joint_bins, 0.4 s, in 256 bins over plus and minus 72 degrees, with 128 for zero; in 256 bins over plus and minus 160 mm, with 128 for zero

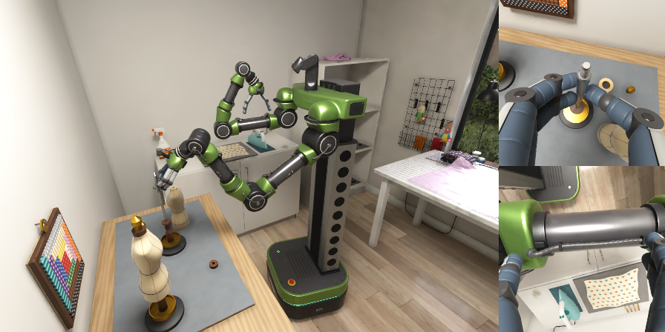R joints 2 79 131 1 110 -1, 251 -229 1283, 0 0 -100, 100 0 0, 126, tips 0 -75 146, 12 74 147, -12 74 147. L joints 8 52 100 33 -100 105, 764 280 1151, 66 23 -71, 32 -95 0, 6, tips 0 12 143, 12 -10 146, -12 -12 146. Torso joints 485. Base. Camera 575 1137 1599, -17 -89 -43, -98 21 -5

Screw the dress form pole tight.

128 128 128 128 128 128 255 128 128 128 128 128 128 128 128 128 108 136 107 55 141 172 10 128 128 128 128 128 128 128 128 128 128 128 128 128
